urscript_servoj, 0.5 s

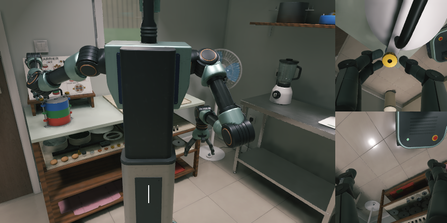R joints -50 17 139 11 -87 -77, 162 -267 794, 0 0 -100, 0 100 0, 126, tips 0 -75 146, 12 74 147, -12 74 147. L joints 34 56 62 46 -106 43, 468 651 994, 0 0 -100, -40 -92 0, 29, tips 0 23 145, 12 -22 147, -12 -22 147. Torso joints 742. Base. Camera -888 -12 1465, 92 -7 -38, -6 -100 3
servoj([-0.8754, 0.2982, 2.4223, 0.1903, -1.5268, -1.3478]) # right
rq_move(0) # right
set_thumb([0.000, -0.075, 0.146]) # right
set_index([0.012, 0.074, 0.147]) # right
set_middle([-0.012, 0.074, 0.147]) # right
servoj([0.5903, 0.9856, 1.0868, 0.8026, -1.8528, 0.7440]) # left
rq_move(197) # left
set_thumb([0.000, 0.023, 0.145]) # left
set_index([0.012, -0.022, 0.147]) # left
set_middle([-0.012, -0.022, 0.147]) # left
set_torso([0.742])
set_base([0.000, 0.000, 0.0000])

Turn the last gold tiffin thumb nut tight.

servoj([0.5893, 0.9869, 1.0867, 0.8047, -1.8535, 0.7438]) # left
rq_move(216) # left
set_thumb([0.000, 0.018, 0.145]) # left
set_index([0.012, -0.017, 0.147]) # left
set_middle([-0.012, -0.017, 0.147]) # left
set_base([0.000, 0.000, 0.0003])
